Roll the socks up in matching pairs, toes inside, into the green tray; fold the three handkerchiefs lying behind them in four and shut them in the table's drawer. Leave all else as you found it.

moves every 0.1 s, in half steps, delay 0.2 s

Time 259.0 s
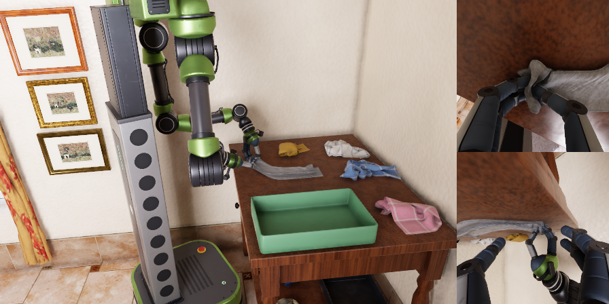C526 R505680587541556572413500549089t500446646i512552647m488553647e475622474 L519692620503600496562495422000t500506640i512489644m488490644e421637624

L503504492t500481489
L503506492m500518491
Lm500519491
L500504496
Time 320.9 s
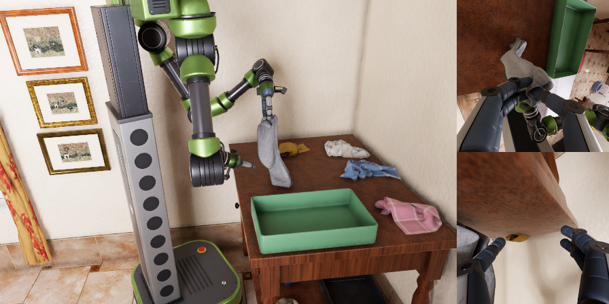C526 R505680587541556572413499549089t500446646i512552647m488553647e475622474 L534627583501589454503453412000t500503640i512492644m488491645e459629624

L496554564510500499500
L496552564510500499500
L496552564510500501500
L496554564510500501500
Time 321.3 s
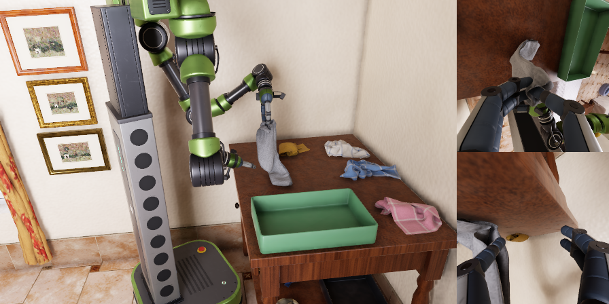C526 R505680587541556572413500549089t500446646i512552647m488553647e475622474 L534636593502591458503458409000t500503640i512492644m488491645e456630626

L496554562510500501500
L496556562512500499500
L497556560514500500500
L497556560516500500500
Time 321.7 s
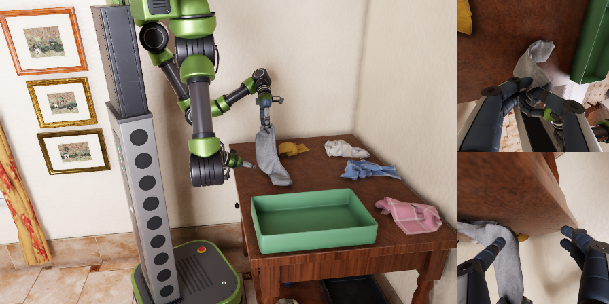C526 R505680587541556572413500549089t500446646i512552647m488553647e475622474 L534644603501593463503463407000t500503640i512492644m488491645e454631628

L497556560518500500500
L497556560518500500500
L495556560518500500500
L495556558516500500500
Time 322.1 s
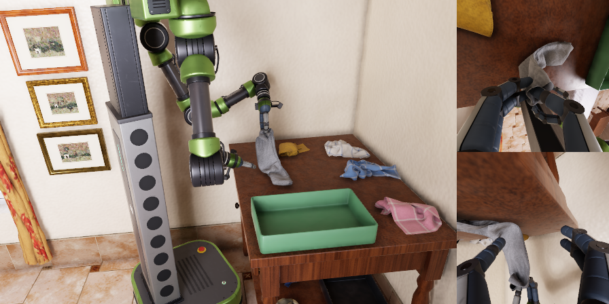C526 R505680587541556572413500549089t500446646i512552647m488553647e475622474 L534653612501596470503470405000t500503640i512492644m488491645e452631630

L495556558516500500500
L497554560516500500500
L497554560518500500500
L497554560518500500500
